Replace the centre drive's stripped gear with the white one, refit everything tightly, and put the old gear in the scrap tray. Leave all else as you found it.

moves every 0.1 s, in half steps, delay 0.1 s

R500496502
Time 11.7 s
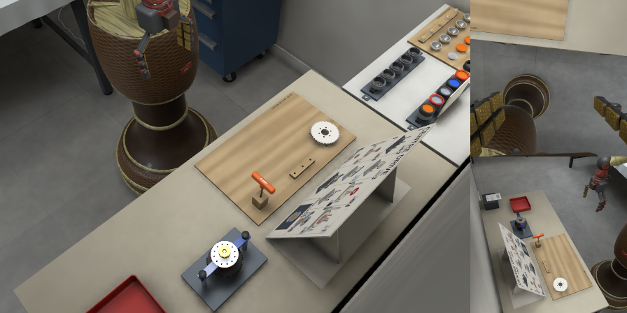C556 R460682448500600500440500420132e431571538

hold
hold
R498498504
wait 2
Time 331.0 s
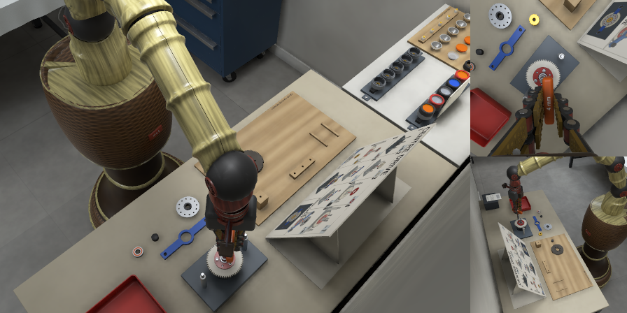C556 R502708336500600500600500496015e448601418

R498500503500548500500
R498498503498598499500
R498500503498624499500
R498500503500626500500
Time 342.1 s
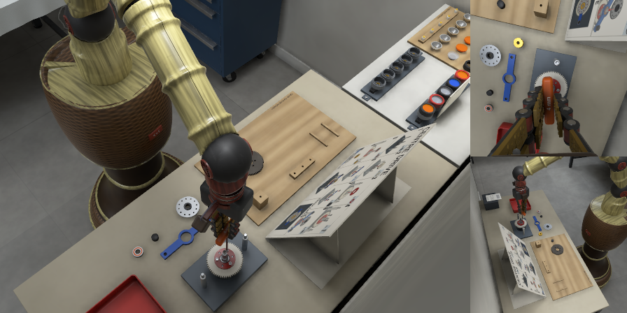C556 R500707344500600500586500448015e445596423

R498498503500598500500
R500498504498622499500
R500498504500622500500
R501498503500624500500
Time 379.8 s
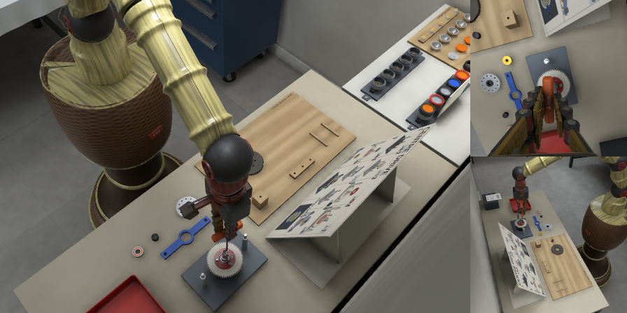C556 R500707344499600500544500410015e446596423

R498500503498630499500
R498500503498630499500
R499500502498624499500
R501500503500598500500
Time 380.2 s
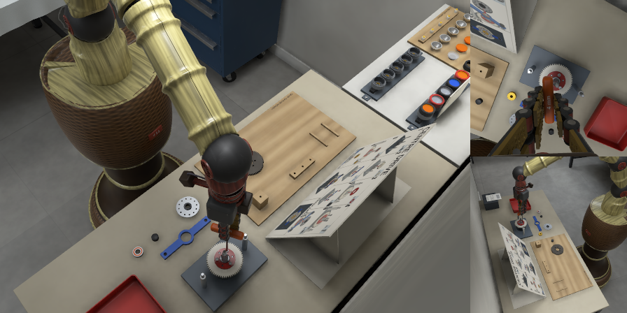C556 R500707344500600500459500409015e445596423

R501500503500570500500
R501500503500552500500
R499500502500548500500
R499500502500548500500
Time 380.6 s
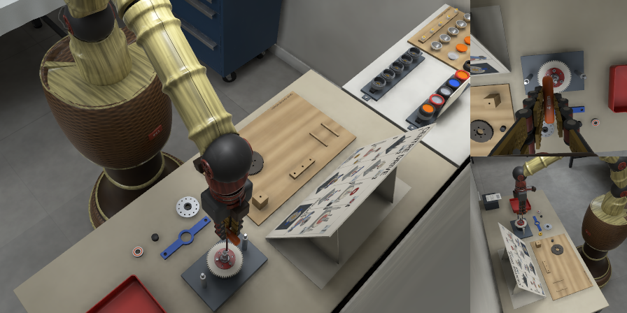C556 R500707344500600500424500435015e445596423

R499500502500550500500
R499500502500550500500
R499500502500550500500
R501500503500548500500
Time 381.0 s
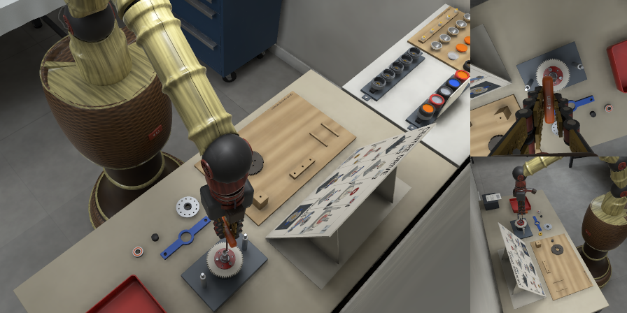C556 R500707344500600500408500460015e445596423

R499496502500500500500
hold
hold
hold
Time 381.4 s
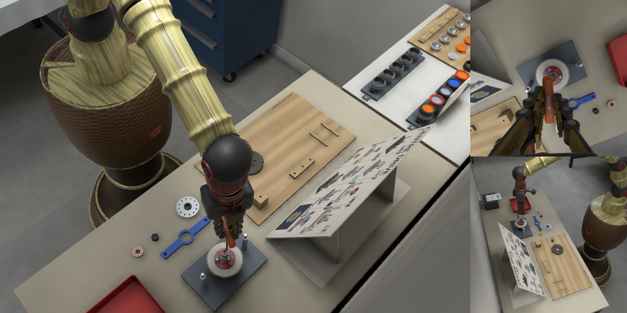C556 R500707344500600501407500463015e445596423

hold
R498494503
R498486503
R498478503498500499500
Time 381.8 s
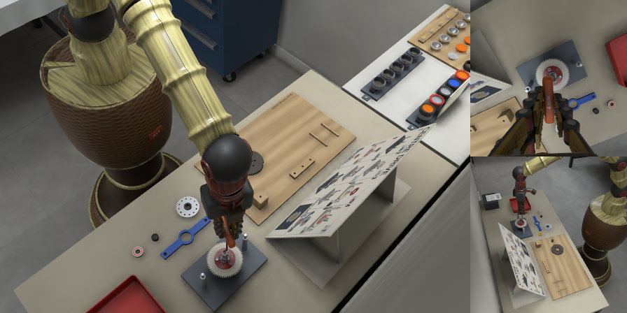C556 R500707344500600500407500464015e445596423

R498476503
R498484503
R495492504
R492496505500498500500
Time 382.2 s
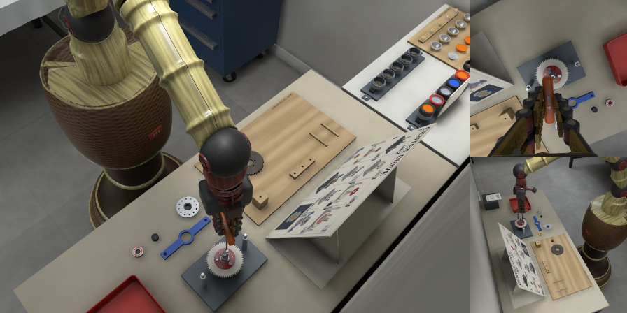C556 R500704344500600499407500464015e444595424

R483498504
R477496500500498500500
R474496493500498500500
R477496484500498500500
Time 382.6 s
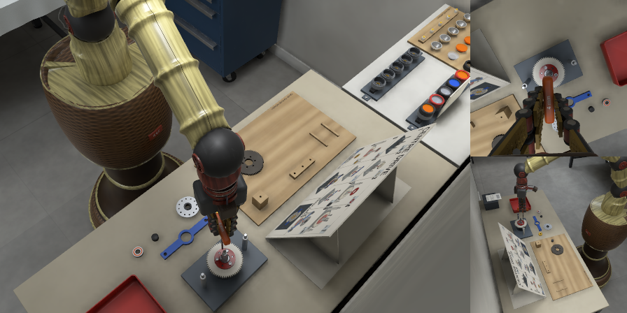C556 R496704344500600500407500462015e443594425

R485498479500498500500
R493498477499498502500
R499500483499496502500
R501500491
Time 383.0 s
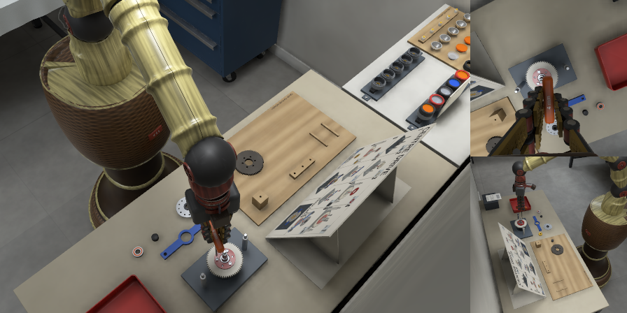C556 R494704340500600500408500461015e442595422

R501498498
R499498502
hold
hold
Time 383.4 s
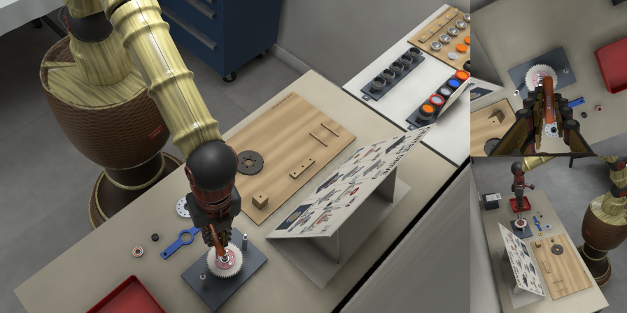C556 R494705338500600499408500460015e442596421

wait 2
R501498506
hold
R500500504
R499502502
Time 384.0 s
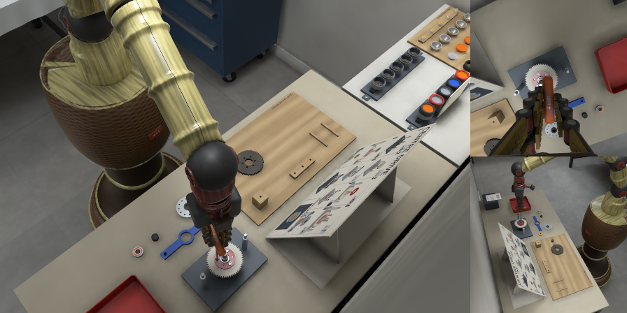C556 R494705339500600499408500460015e443596421

R498506503
hold
hold
hold
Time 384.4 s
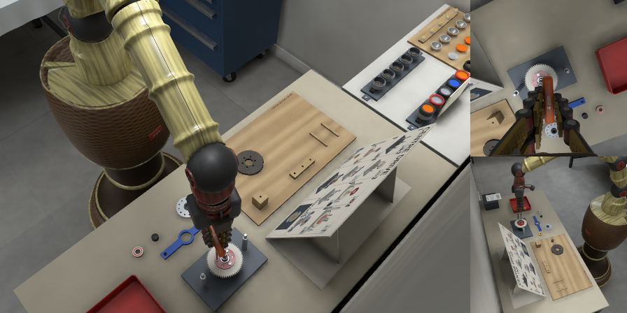C556 R494706339500600499408500460015e443596421

R501500503500548500500
R501500503501598498500
R501500503499622497500
R500500504499624497500
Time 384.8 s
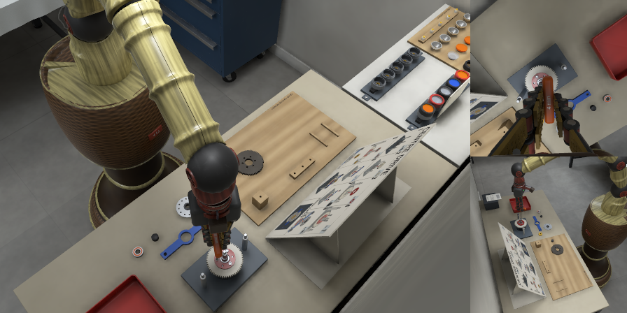C556 R494706339500600500400500502015e443597421

R500500504499624497500
R501500503499626497500
R501500503499626497500
R501500503499626497500
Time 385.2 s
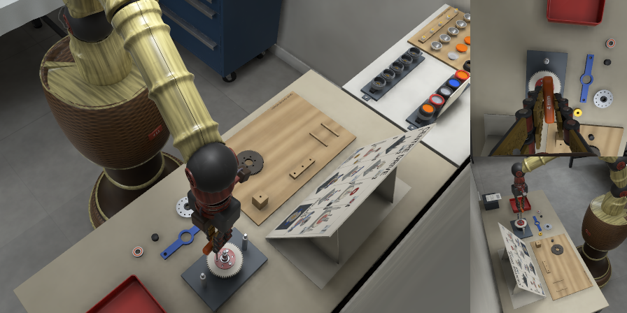C556 R494706339500600500437500578015e443597421

R501500503499624497500
R501500503499624497500
R501500503499626497500
R501500503499618497500
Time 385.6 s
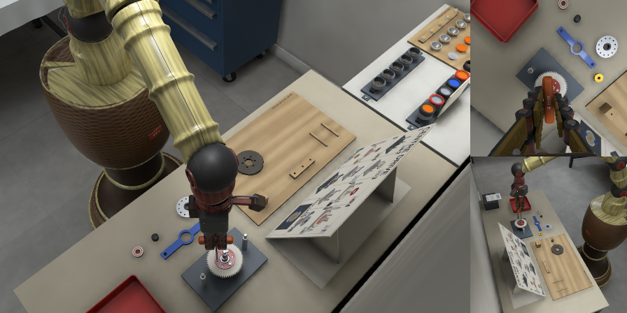C556 R494706339500600500508500600015e443597421

R501500503499576497500
R501500503500532500500
hold
hold
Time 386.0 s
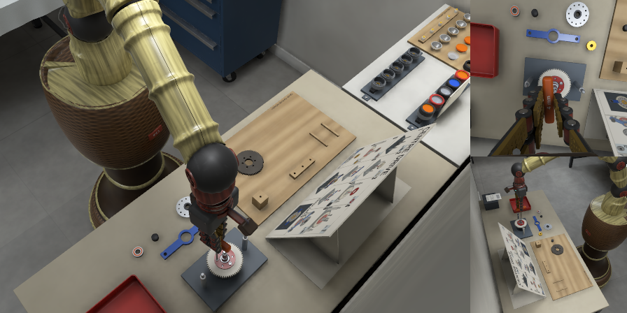C556 R494706339499600500560501580015e443597420

R498490503499490497500
R498484503499474497500
R500484504500438500500
R500490504500404500500
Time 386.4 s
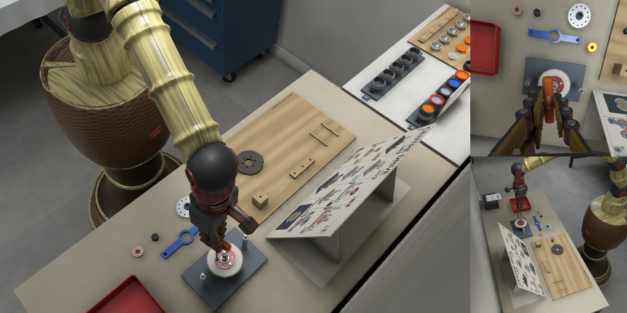C556 R494706339500600500554500584015e443596421

R500496504500386500500
R498496503500382500500
R498496503499380502500
R498496503499380502500
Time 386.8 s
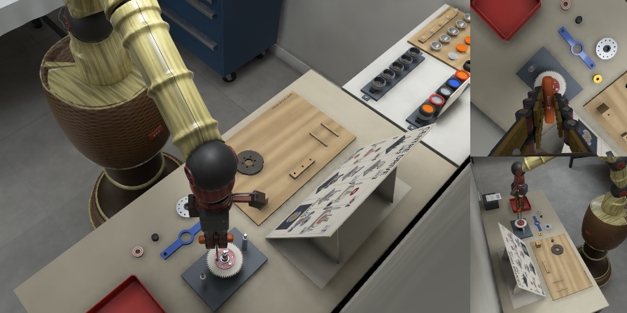C556 R494705339500600500472500596015e442596421

R500496504499382502500
R500496504502382501500
R499496502502380501500
R499496502500380500500
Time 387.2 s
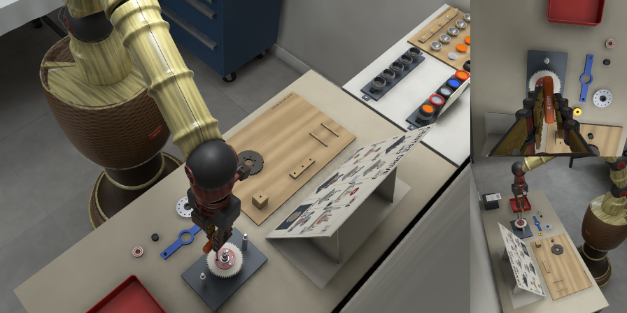C556 R494705339500600500415500553015e442596421

R499498502499380502500
R498496503499380502500
R498496503499380502500
R499496502500380500500
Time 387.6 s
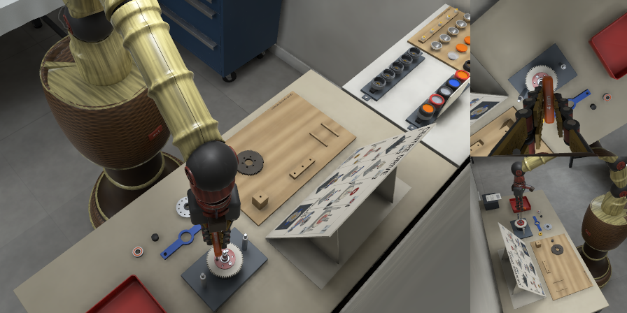C556 R494705339500600500404500471015e443596421

R499498502500380500500
R501498503500382500500
R500496504499382502500
R500496504499380502500
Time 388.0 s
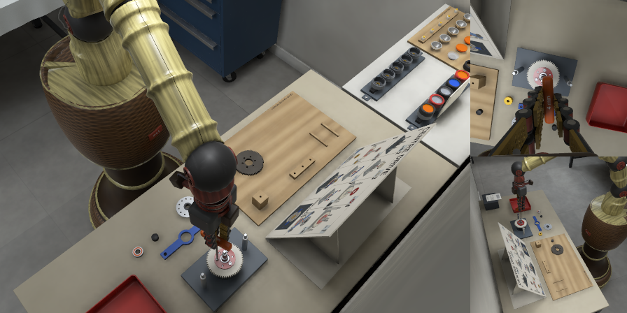C556 R494705339501600500458500409015e442596421

R501496503499380502500
R499496502499380502500
R499496502499380502500
R498496503500380500500
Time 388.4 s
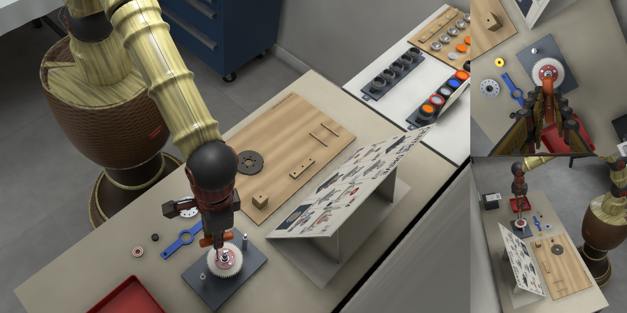C556 R494705339500600499540499408015e443596421

R500498504500380500500
R500498504500386500500
R501498503499410502500
R501498503499440502500
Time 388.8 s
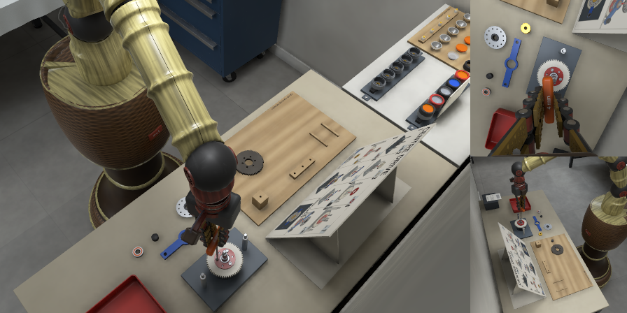C556 R494705339501600500597499477015e443596421

R501502503500470500500
R498504503
R498506503
R498506503500500500500
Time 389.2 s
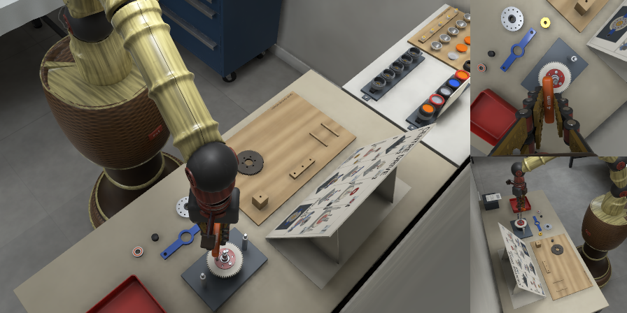C556 R494706339501600499600499496015e443596421

hold
hold
R500498504
R498492503
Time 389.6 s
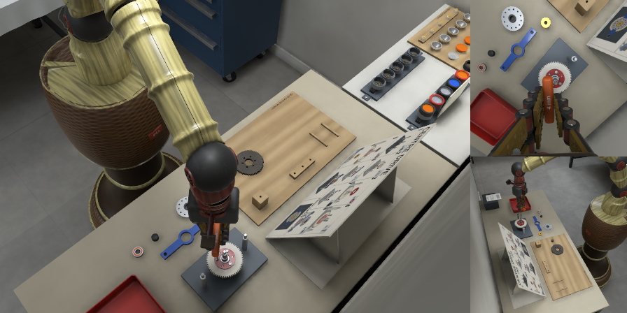C556 R494706338500600499600500497015e443597421

hold
hold
R497496505
R498498503
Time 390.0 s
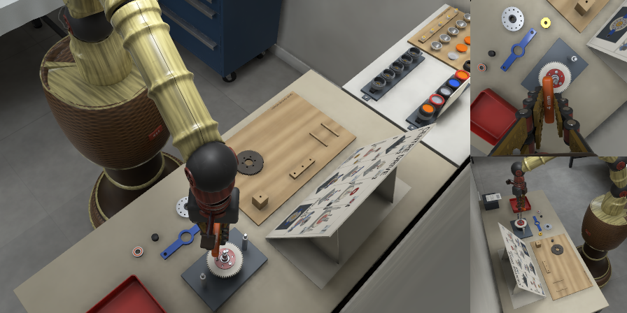C556 R494705338500600500600500496015e443596421

R498504503
R501506503
hold
hold
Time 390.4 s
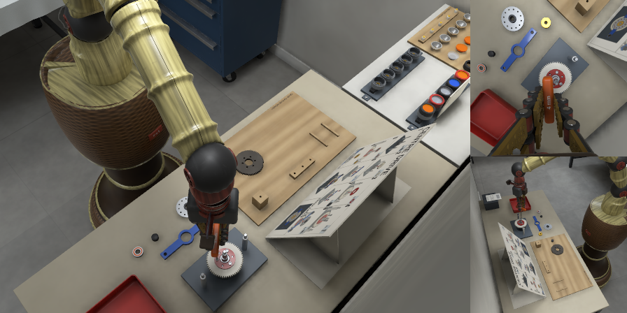C556 R494706339500600500600500496015e443596421

hold
R498500503500548500500
R498500503500598500500
R498500503499624497500
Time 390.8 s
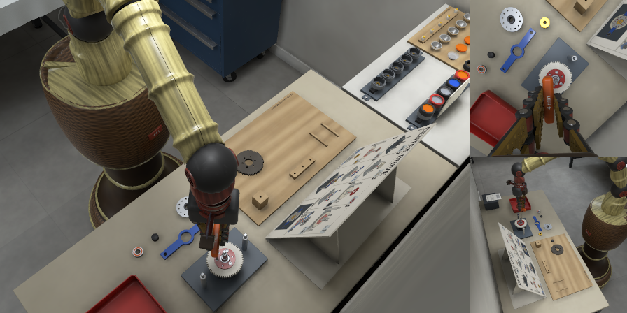C556 R494706339500600499599500486015e443597421

R498500503499626497500
R498500503501626498500
R499500502501626498500
R501500503500628500500
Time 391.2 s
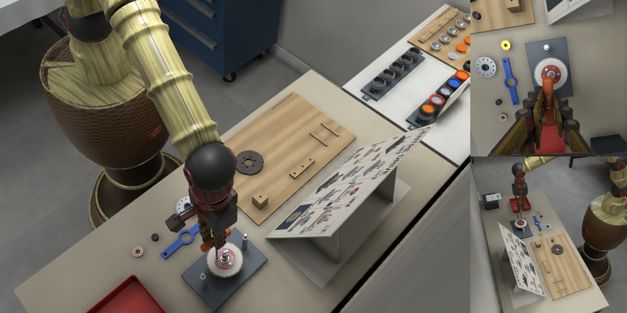C556 R494706339501600499552499415015e443596421

R501500503500628500500
R498500503501626498500
R498500503499626497500
R498500503499626497500
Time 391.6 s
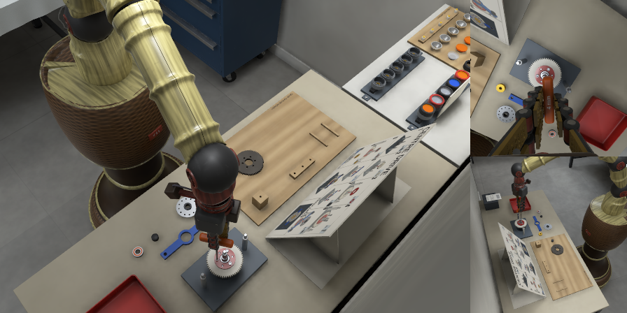C556 R494706339500600500467500406015e443597421

R500500504498628499500
R498500503501628498500
R498500503501626498500
R498500503499626497500
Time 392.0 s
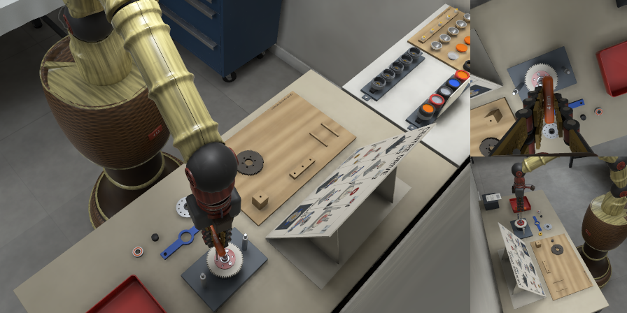C556 R494707339500600499406500466015e443597421

R500500504498626499500
R500500504500626500500
R499500502500626500500
R499500502501628498500
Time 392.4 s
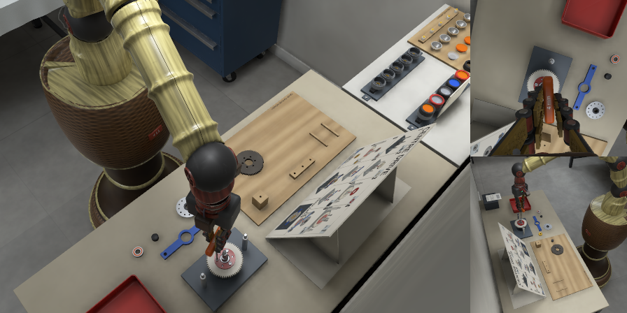C556 R494707339500600499414501551015e443596421

R498500503499628497500
R498500503498626499500
R500500504500626500500
R501500503500628500500
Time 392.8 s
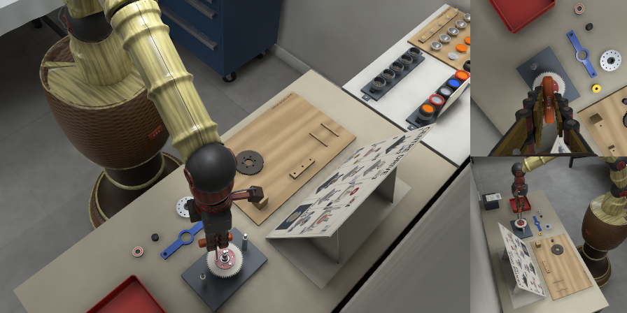C556 R494707339500600499496501600015e443597421

R499500502500620500500
R498500503500578500500
hold
R498500503500506500500
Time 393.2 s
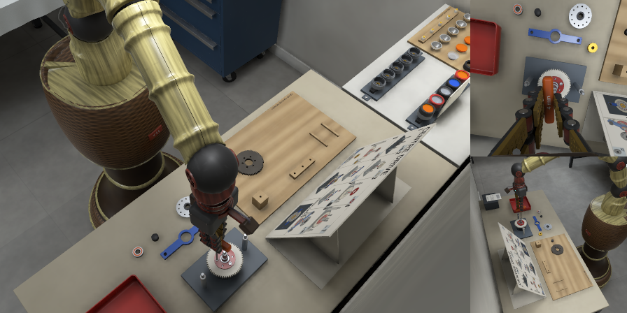C556 R494707339500600500558500581015e443597421

hold
R498498503500498500500
R498492503500490500500
R500484504500476500500
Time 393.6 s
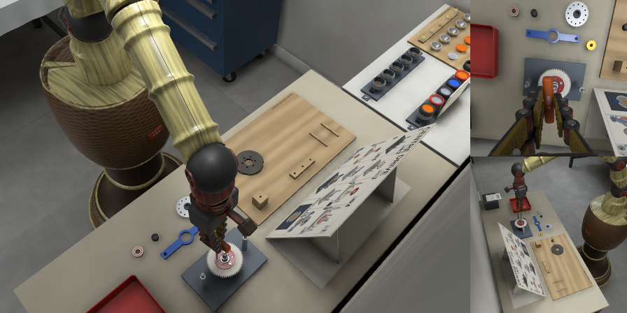C556 R494707339500600500559500580015e443597421

R500484504500440500500
R500488504500404500500
R498496503500384500500
R499496502499382502500
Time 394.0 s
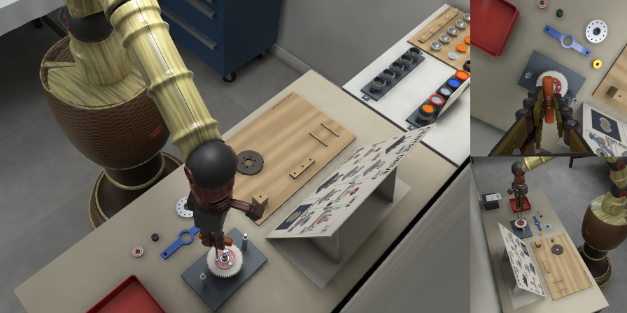C556 R494705339500600500514500599015e442596421

R499496502499382502500
R500496504499380502500
R498496503500380500500
R498496503502380501500
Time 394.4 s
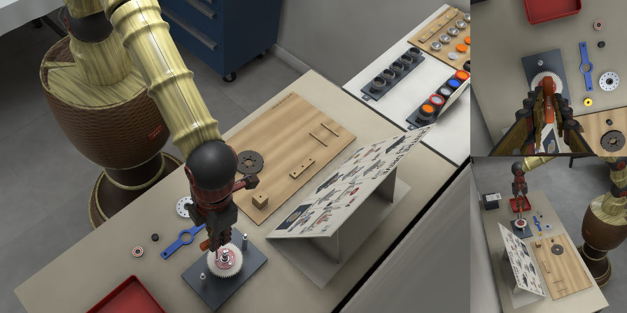C556 R494705339500600499428501569015e442596421

R498496503502380501500
R501498503499380502500
R501498503499380502500
R498496503499382502500
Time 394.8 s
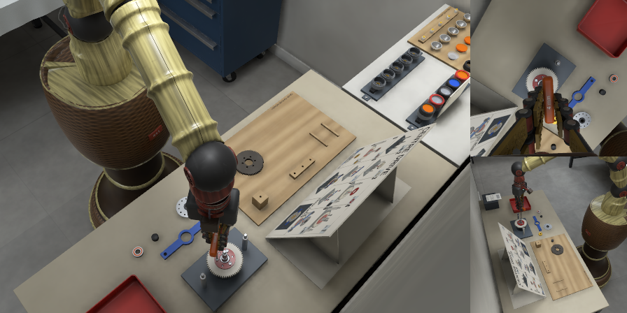C556 R494705339500600500400500502015e442596421

R498496503500382500500
R498496503500380500500
R499496502499380502500
R499496502499380502500
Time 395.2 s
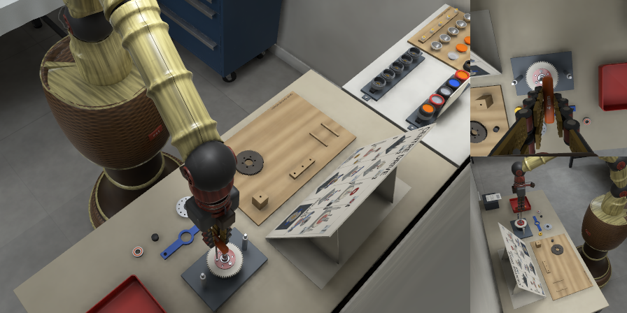C556 R494705339500600499440500420015e442596421

R501498503499380502500
R501498503500380500500
R500496504500380500500
R498496503499380502500
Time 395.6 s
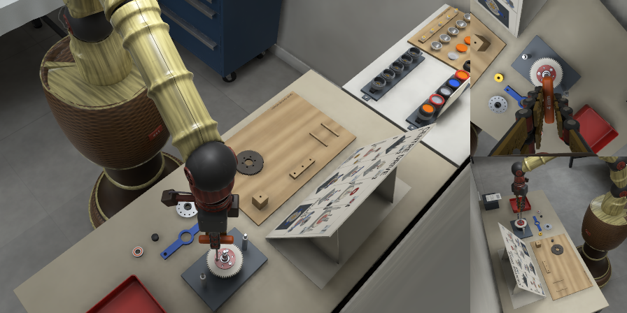C556 R494706339501600500510499400015e442596421

R498496503499380502500
R501496503499382502500
R501496503499382502500
R501496503499386502500
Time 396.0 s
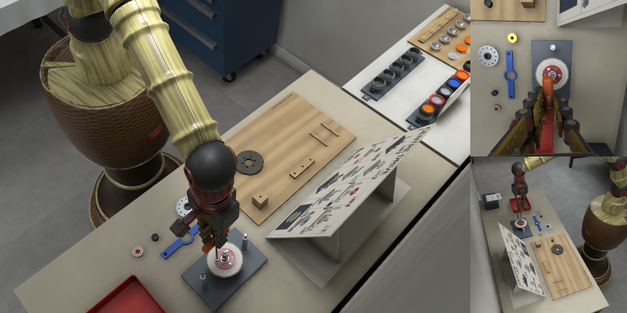C556 R494705339500600499581499441015e442596421

R500498504500410500500
R499498502500440500500
R498502503500468500500
R499506502
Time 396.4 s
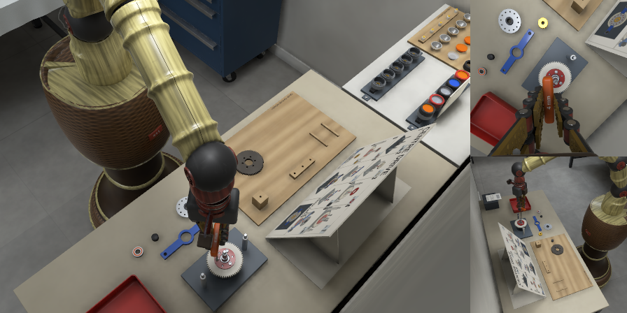C556 R494706339500600499600500494015e442596421

hold
hold
R500500504500550500500
R500500504500600500500
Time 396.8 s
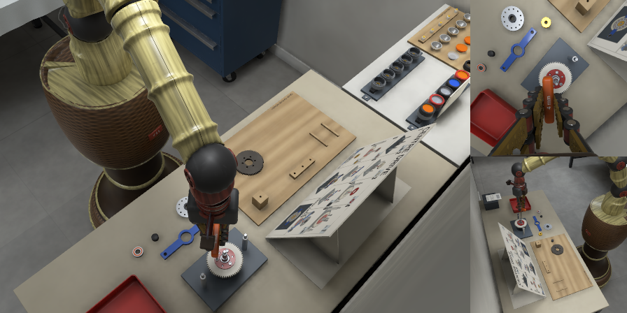C556 R494707339500600499600500494015e443597421

R500500504500624500500
R498500503501626498500
R498500503499628497500
R498500503499628497500
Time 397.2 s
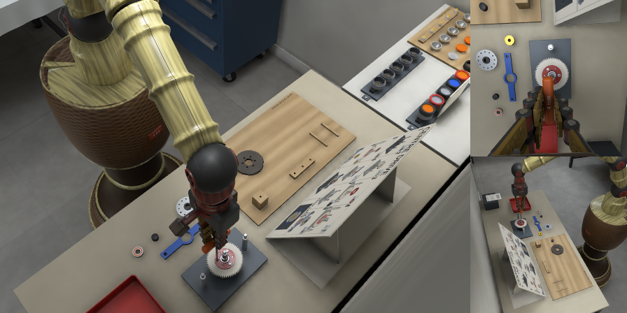C556 R494707339500600499562500421015e443597421

R500500504500628500500
R501500503501628498500
R499500502501626498500
R498500503499626497500
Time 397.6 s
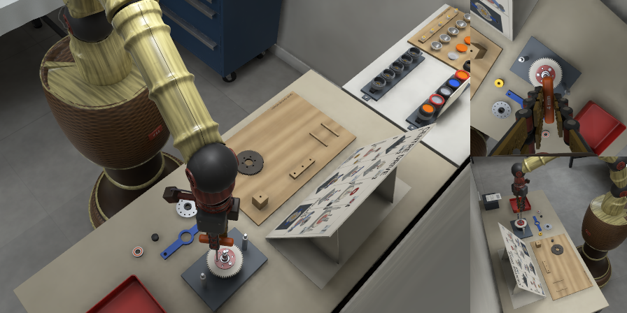C556 R494707339500600499477499403015e443597421

R498500503499628497500
R500500504498628499500
R500500504500628500500
R500500504501628498500
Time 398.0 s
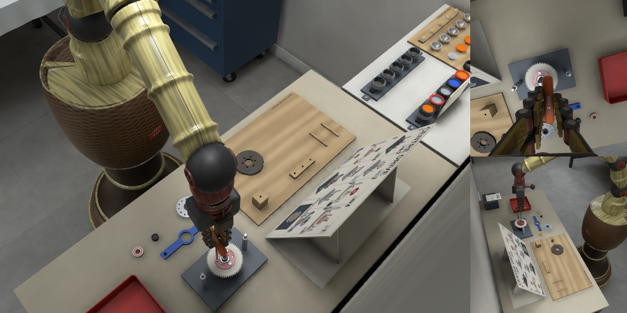C556 R494707339500600499406500466015e443597421

R498500503499628497500
R498500503499626497500
R498500503501626498500
R499500502500628500500
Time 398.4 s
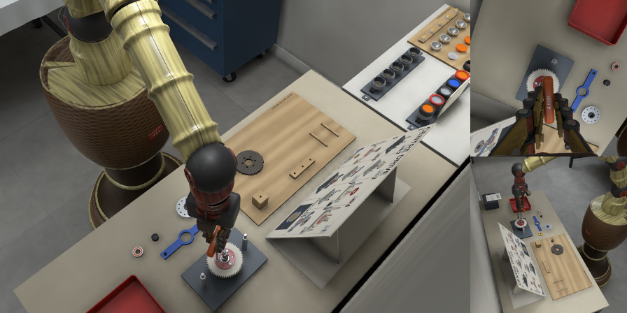C556 R494707339500600499409501541015e443596421

R501500503500628500500
R500500504498628499500
R500500504498628499500
R498500503499628497500
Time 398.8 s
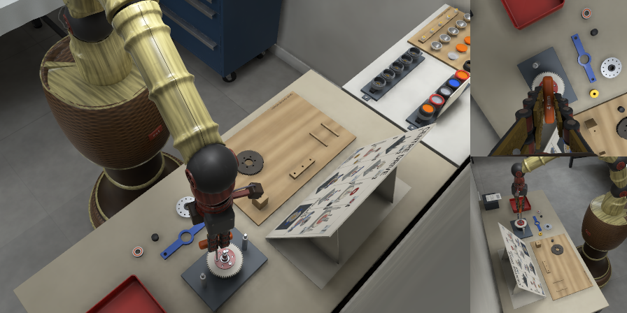C556 R494707339500600499475501597015e443597421

R499500502501626498500
R498500503501618498500
R500500504500578500500
R500500504500534500500
